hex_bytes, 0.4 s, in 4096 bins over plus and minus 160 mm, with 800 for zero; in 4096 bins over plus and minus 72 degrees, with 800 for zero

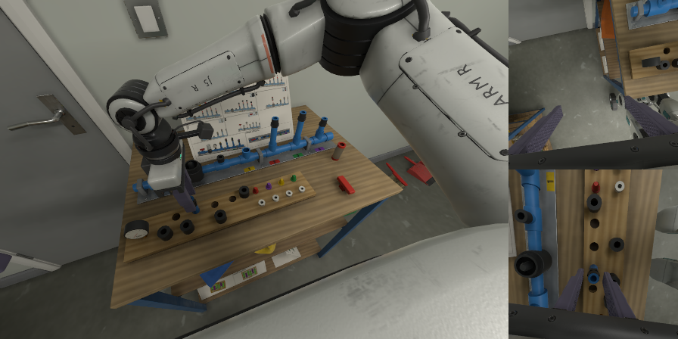R -169 387 235, 0 100 0, 24 0 -97, 40. L -444 276 38, 0 100 0, 95 0 31, 128. Base. Head -18 49. Camera 465, 0 75 66, 100 0 0

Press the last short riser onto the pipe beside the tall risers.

7FE801805800800800FFF800800800800800800000800800800800800
